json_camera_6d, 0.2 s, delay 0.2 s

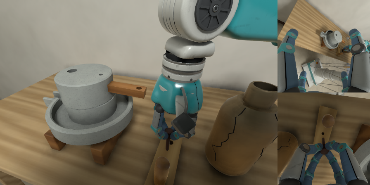R 64 79 273, -1 85 53, -56 -44 70, 11, tips 0 -11 122, 13 0 123, 0 14 123, -12 0 123. L -573 -143 6, 52 16 84, 32 -95 -3, 126, tips 0 73 123, 73 0 123, 0 -73 123, -73 0 123. Base. Head -18 32. Camera 337, 0 -85 -53
{"right": {"position": [0.064, 0.079, 0.273], "rotation": [-0.831, 0.291, -0.474, -0.557, -0.444, 0.702], "gripper": 0.011, "thumb": [0.000, -0.011, 0.122], "index": [0.013, 0.000, 0.123], "middle": [0.000, 0.014, 0.123], "ring": [-0.012, 0.000, 0.123]}, "left": {"position": [-0.573, -0.143, 0.006], "rotation": [-0.790, -0.286, 0.542, 0.325, -0.946, -0.025], "gripper": 0.126, "thumb": [0.000, 0.073, 0.123], "index": [0.073, 0.000, 0.123], "middle": [0.000, -0.073, 0.123], "ring": [-0.073, 0.000, 0.123]}, "base": [0.000, 0.000, 0.000], "head": [-0.308, 0.557]}

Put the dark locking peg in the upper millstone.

{"right": {"position": [0.027, -0.003, 0.244], "rotation": [-0.758, 0.347, -0.552, -0.652, -0.402, 0.642], "gripper": 0.000, "thumb": [0.000, 0.005, 0.112], "index": [-0.011, 0.000, 0.107], "middle": [0.000, -0.012, 0.106], "ring": [0.013, 0.000, 0.106]}, "left": {"position": [-0.573, -0.142, 0.006], "rotation": [-0.790, -0.286, 0.542, 0.324, -0.946, -0.025], "gripper": 0.126, "thumb": [0.000, 0.073, 0.123], "index": [0.074, 0.000, 0.123], "middle": [0.000, -0.073, 0.124], "ring": [-0.073, 0.000, 0.122]}, "base": [0.000, 0.000, 0.000], "head": [-0.307, 0.557]}
